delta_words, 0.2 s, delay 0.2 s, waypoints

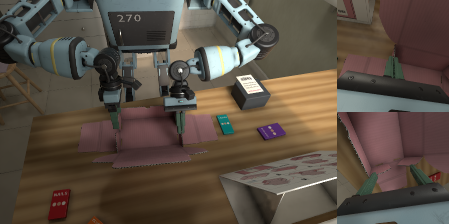R -165 585 458, 3 96 -29, 12 -29 -95, 90. L 66 603 421, 8 77 -64, -99 0 -13, 2. Base. Camera 683, 3 77 64, 100 -3 0

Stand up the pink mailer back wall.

R down 3 near 1 cw 1 open 1 L down 10 away 4 tipnear 1 close 1 B500500500
